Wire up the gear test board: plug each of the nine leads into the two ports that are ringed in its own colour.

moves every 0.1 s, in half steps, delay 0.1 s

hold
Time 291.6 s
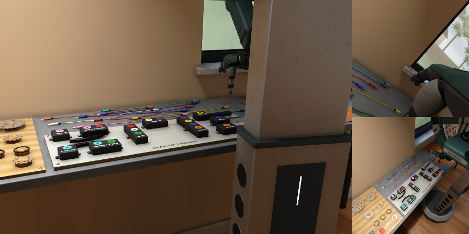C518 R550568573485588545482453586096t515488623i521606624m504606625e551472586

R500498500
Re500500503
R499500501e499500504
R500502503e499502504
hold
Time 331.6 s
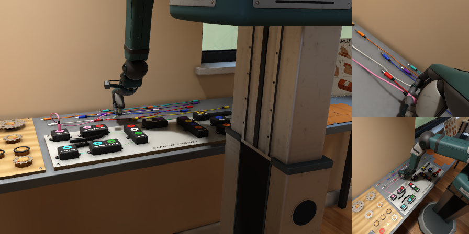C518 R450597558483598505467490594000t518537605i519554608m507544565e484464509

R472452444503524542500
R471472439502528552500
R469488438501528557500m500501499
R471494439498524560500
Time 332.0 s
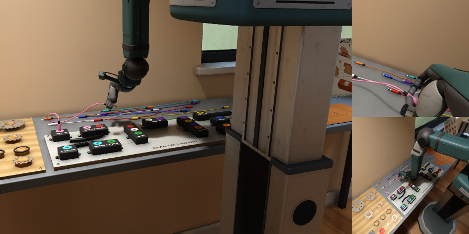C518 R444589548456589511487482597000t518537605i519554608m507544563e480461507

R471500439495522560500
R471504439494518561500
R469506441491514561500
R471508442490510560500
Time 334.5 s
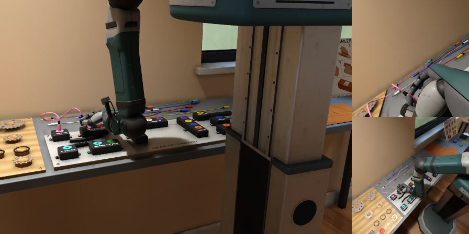C518 R429593522404525514514499599000t519537605i519554608m507545563e470495491

R511504499
R517504496
R517506493498502493500
R515508492498500487500
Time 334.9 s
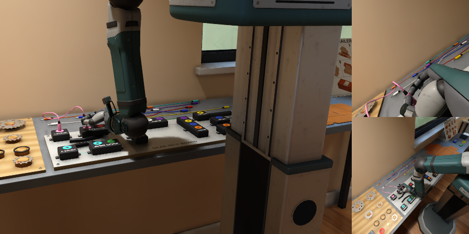C518 R430593522405526515515499599000t520537606i519554608m507545563e471494492

R514510491496498483500
R512510492496498480500
R505510494496496475500
R501510496495494469500
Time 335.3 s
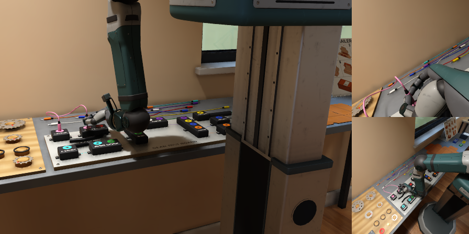C518 R432594521408537513514499599000t521537605i519555608m507545563e470489494

R501510496496494478500
hold
hold
R507502495499500499500t499517489i504482486
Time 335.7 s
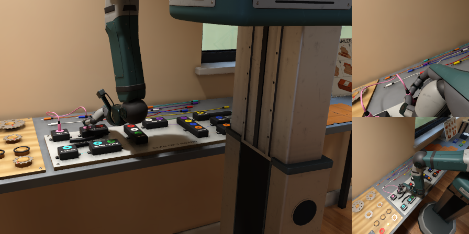C518 R431595521413548510510499599000t520537605i519555609m507545563e469485494

hold
hold
hold
hold
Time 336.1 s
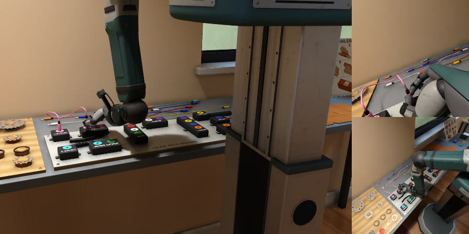C518 R431595521413548510510499599000t520537605i519555609m507545563e469485494

R501500499501490472500t499513492i503485490
R500498500504478445500t500505498i501495497
R497490500504468429500t500499500i500501500
R500482500503462428500t500497500i500503500
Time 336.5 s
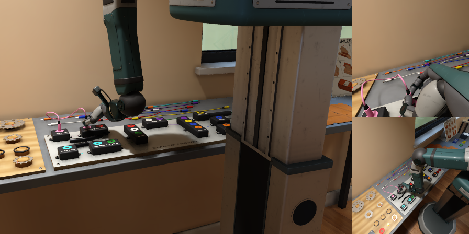C518 R431596521427568503500496600000t520537606i519556609m507545563e467473496

R496478502500462439500t500495501i499504500
R496480502499470456500
R497488500498482475500t500499500i500504500m500499502
Rt498505500i501494499m499499511
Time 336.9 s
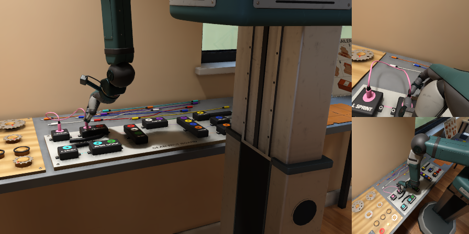C518 R432593521459591490475499597005t520532607i518560609m507545563e467458496

hold
hold
Rt499502500
Rt500506496i501492495m501500500
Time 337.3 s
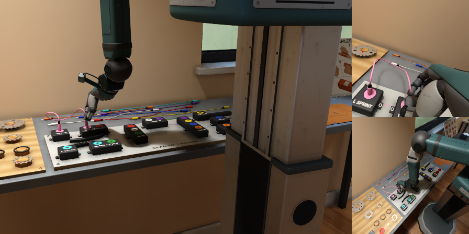C518 R432592521461591489474500597000t518536607i519556609m506544573e467458496

Rt502514490i503485489m500500497
Rt503520485i505479484
R503504500m500500497
R504506501t503522485i505479484m500500497
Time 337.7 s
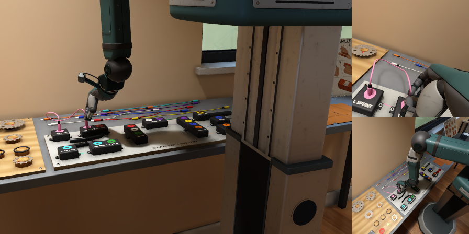C518 R432593521461591489474500597000t518536607i519555608m506544571e467458496

R504512501m500500497
R503516500m500500497
R501520499
R501524499i505479485m500500497
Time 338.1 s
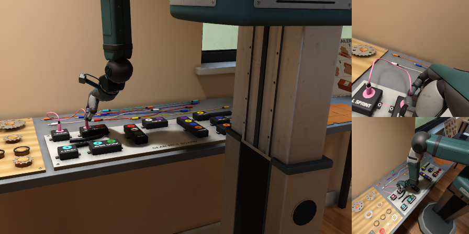C518 R433593521461591490474500597000t519536607i519555608m506544568e467459496

R500524497
R498524496
R500524497t503521486m500501498
R500522497499500499500
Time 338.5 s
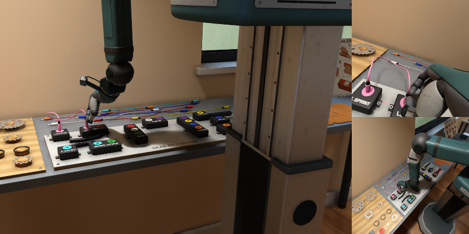C518 R433595521460591490474499597000t517536606i519555607m506544565e467460496

R499514499
R497504500t503516490i504484490
R497496500t502506497i501494496
R500494500t501498500i500501499m500500501
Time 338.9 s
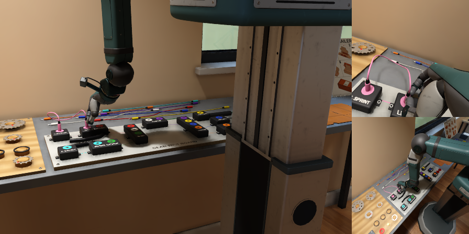C518 R433596521461591489475500597000t516536606i519555608m506545564e467461497

R511492502500502500500t501496501i500503499
R523490507500504500500t501495500i500503499
R520494507500504500500t501498500
Ri499503501m500499504
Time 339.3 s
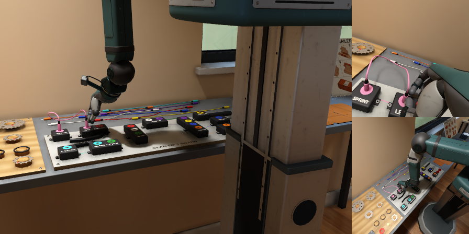C518 R436594522461591490477500597004t517533606i519558607m506545564e468459498

R501500501m500499507
Rm500499507
R503496500t500498501i500503500m500500502
R507474504500502500500m500500502
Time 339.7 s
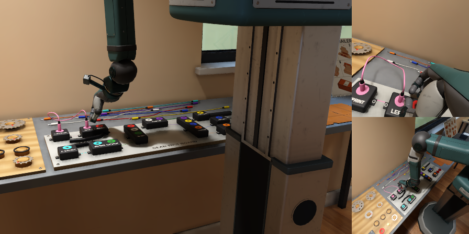C518 R436594522461591490477500597004t518533606i518560608m506543570e469459498

R506448511i500502500m500500502
R490428526501500499500t500499500
R466424542502494494500m500500502
R436442566502490491500
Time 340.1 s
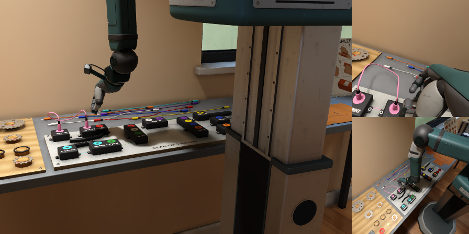C518 R437585525461592491478500597007t518531607i518563608m506543573e470450498

R416464586503486487500
R409490593505484486500
R412512593505484486500
R427548577504486490500
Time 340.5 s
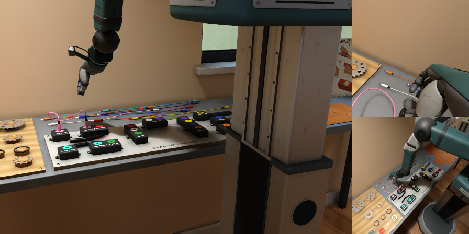C518 R421576541469595490468500595007t518531606i518563608m506543574e470445497

R446578559504490493500
R468592536
R484590518
R493576507501500501500
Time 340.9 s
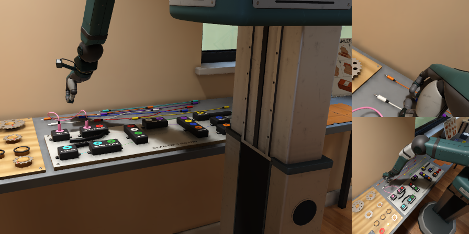C518 R409592554476597489461501592007t518531606i518563608m506543574e469472497

R496562504
R499534504
R501514501
hold
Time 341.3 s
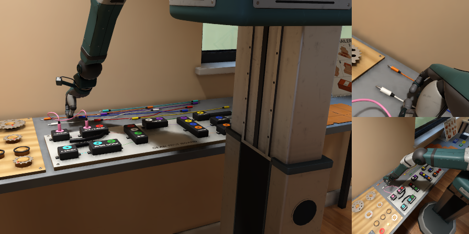C518 R408602555476597489461501592007t518531606i518563608m506543574e470482496

hold
R478506489501494499500
R456512480501490499500
R452518476501488499500
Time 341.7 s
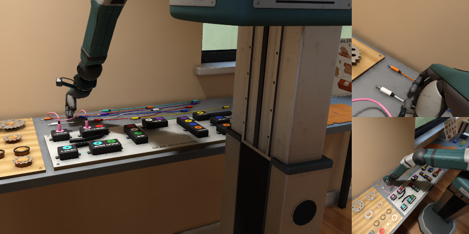C518 R405603554477597489459500591007t518531606i518563608m506543574e469485494

R460522478501490499500
R477526487
R490524496500498500500t500505500i500495500
R497514497
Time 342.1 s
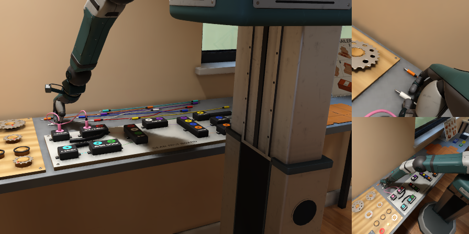C518 R398608550479597489454500589007t518531606i518563608m506543574e469494490

R499506499i500495500
Ri501495500
Ri501495500
R501504499t500498499i500498499
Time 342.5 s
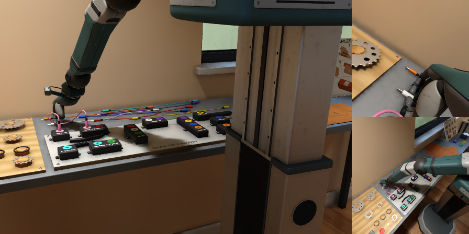C518 R398609550478597489454500589000t518536606i519557608m506543574e469495490

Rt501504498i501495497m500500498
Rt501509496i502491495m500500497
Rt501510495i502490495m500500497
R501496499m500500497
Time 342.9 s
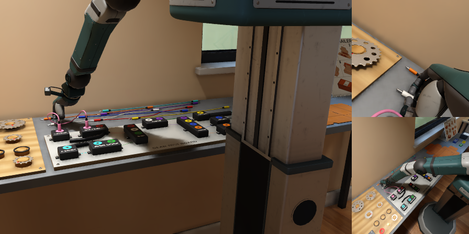C518 R398609550478597489454500589000t518536605i520555607m506543572e469495490

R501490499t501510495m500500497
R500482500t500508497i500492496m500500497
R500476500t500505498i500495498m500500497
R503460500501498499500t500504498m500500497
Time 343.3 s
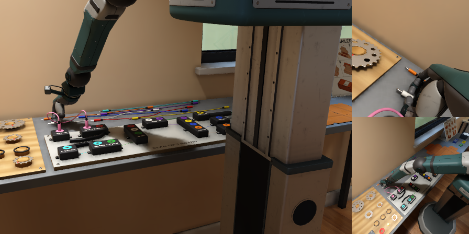C518 R398607550478597489454500589000t518536606i519555608m506543568e468490491

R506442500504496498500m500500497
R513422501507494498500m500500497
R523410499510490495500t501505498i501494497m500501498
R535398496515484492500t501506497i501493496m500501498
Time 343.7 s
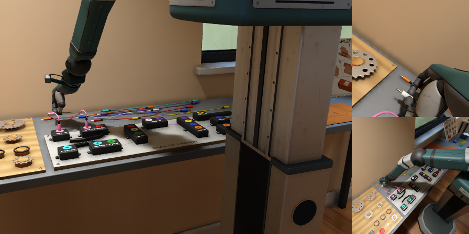C518 R400593550480598492451497587000t517536606i519555608m507543564e465470494

R549396496522480490500t501508496i501492495
R573412493530474487500t501509496i501491495m500501499
R597438490538470481500t501510495i502490494
R613466490544468477500t501511494i502489493
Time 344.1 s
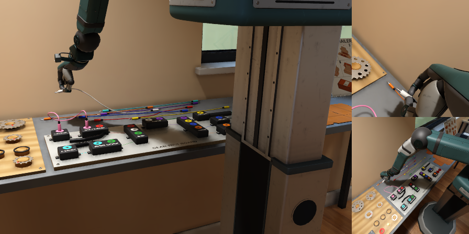C518 R413574550487599508437486576000t518536606i519555608m507545563e469446496

R618486490547470474500
R621498490546472472500
R623500491548474467500
R623502491549476466500
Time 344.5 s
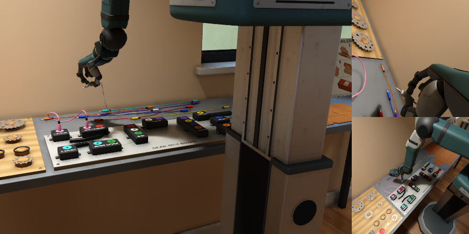C518 R437570549500592539419477554000t517536606i522554608m507545563e476441500

R623502491547480464500
R621506492546484463500
R620512494546488460500
R612532494542492462500
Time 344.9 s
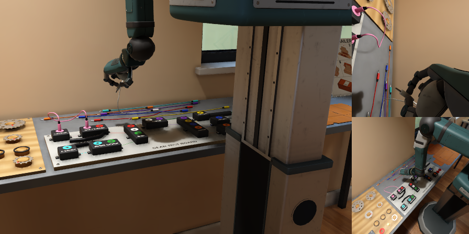C518 R460570548512575565409482536000t517536606i522554608m507545563e482445505

R596552497533496468500
R566568497521500479500
R538574499511500488500t502508496i498492495
R521566500505502494500t502505498i498495497
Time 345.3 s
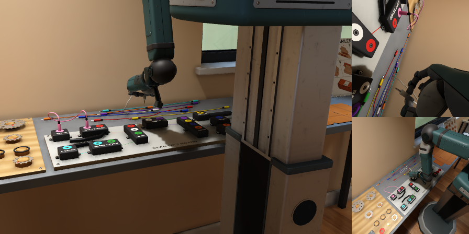C518 R480581547523552582405496530000t517536606i522554608m507545563e490466512

R513552501503502497500
R508530499i500495497
hold
hold
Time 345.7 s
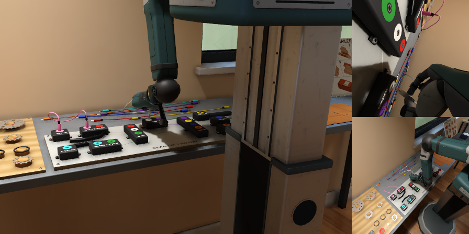C518 R483590548525550583405497530000t518536606i519554608m507545563e491473512

R499500499
hold
hold
hold
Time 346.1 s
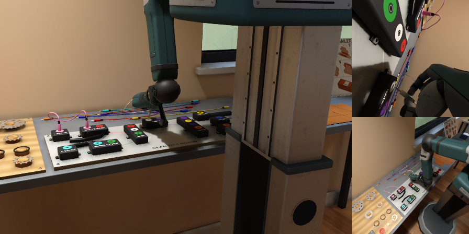C518 R482590547525550583405497530000t518536607i519554608m507545563e491473512

hold
hold
hold
hold
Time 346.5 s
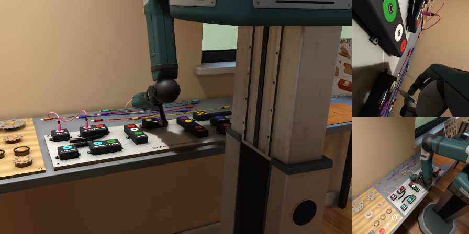C518 R482590547525550583405497530000t518536607i519554608m507545563e491473512

hold
hold
hold
hold
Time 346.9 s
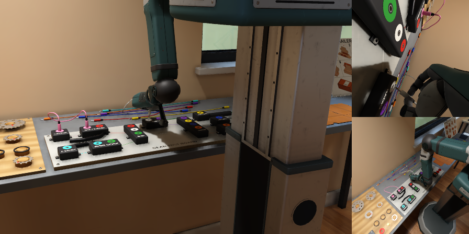C518 R482590547525550583405497530000t518536607i519554608m507545563e491473512

hold
hold
hold
hold
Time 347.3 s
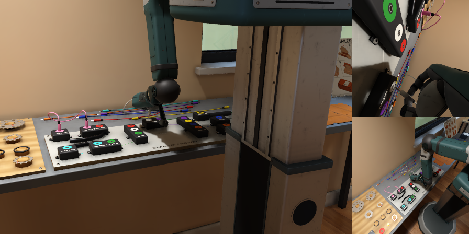C518 R482590547525550583405497530000t518536607i519554608m507545563e491473512

hold
hold
hold
hold
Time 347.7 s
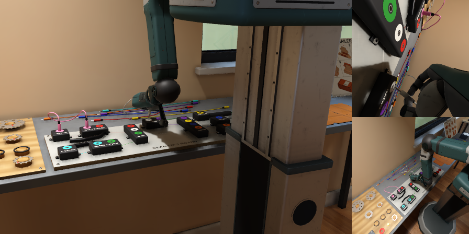C518 R482590547525550583405497530000t518536607i519554608m507545563e491473512

Rt500506497
hold
hold
hold
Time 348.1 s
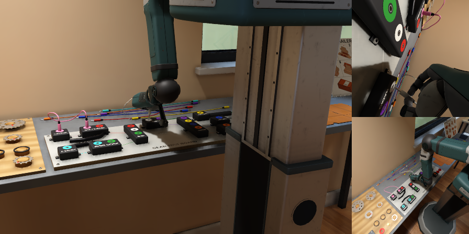C518 R482590547525550583405497530000t518536607i519555608m507545563e491473512

hold
hold
hold
hold
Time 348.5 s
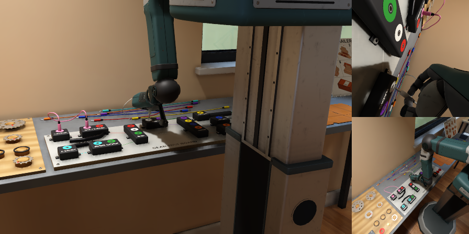C518 R482590547525550583405497530000t518536607i519555608m507545563e491473512

hold
hold
hold
hold
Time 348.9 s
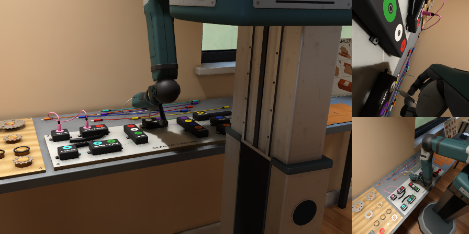C518 R482590547525550583405497530000t518536607i519555608m507545563e491473512

hold
hold
hold
hold
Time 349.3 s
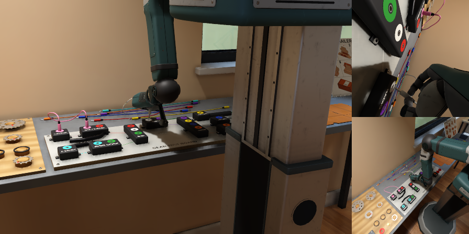C518 R482590547525550583405497530000t518536607i519555608m507545563e491473512

hold
hold
hold
hold
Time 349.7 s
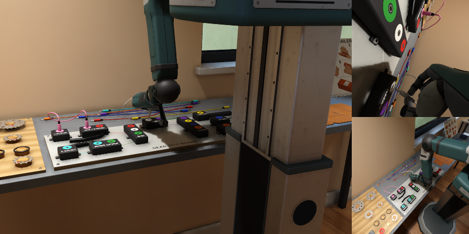C518 R482590547525550583405497530000t518536607i519555608m507545563e491473512

hold
hold
hold
hold
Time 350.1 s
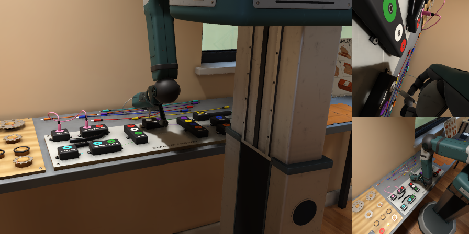C518 R482590547525550583405497530000t518536607i519555608m507545563e491473512

hold
hold
hold
hold
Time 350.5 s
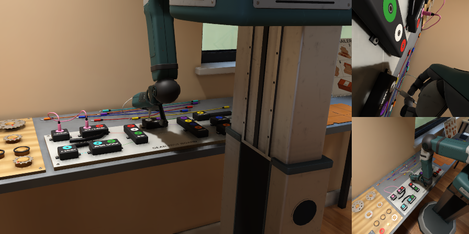C518 R482590547525550583405497530000t518536607i519555608m507545563e491473512

hold
hold
hold
hold
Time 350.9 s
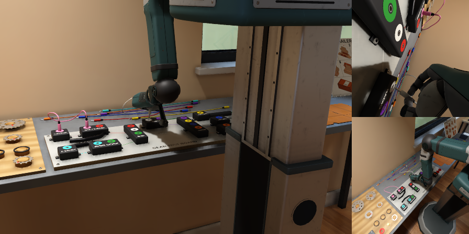C518 R482590547525550583405497530000t518536607i519555608m507545563e491473512

hold
hold
R499504501
R497508503t499506496
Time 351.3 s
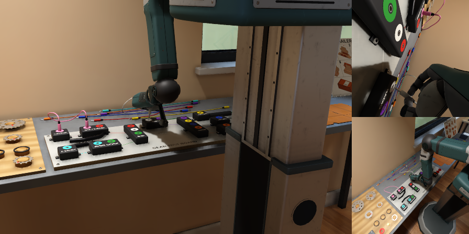C518 R482590547525550583405497530000t518536607i519555608m507545563e491473512

R499508501
R499506501
R499504501
R499504499
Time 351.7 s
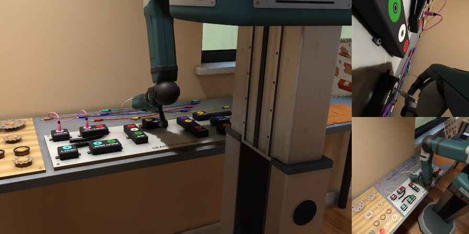C518 R482591548525550583405497530000t517536606i519555608m507545563e491475511

R498504493500498500500
R496502489
R496502486
R496504486500498500500
